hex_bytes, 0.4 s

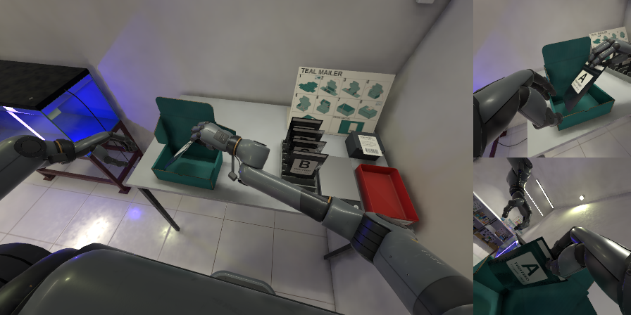R -140 462 435, -67 57 48, -60 -80 11, 0, tips 17 40 122, 24 53 125, 6 51 124, -13 49 120. L -350 461 363, 52 85 6, -18 18 -97, 40, tips 17 -19 123, 26 -75 125, 6 -75 124, -15 -75 121. Base. Camera 1464, 0 79 61, 100 0 0

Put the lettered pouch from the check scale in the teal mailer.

87B53DAA77CC7EF828FFF80080080080080080080080080080080080080080080080080080094F800800800800800800800800800800800800800800800
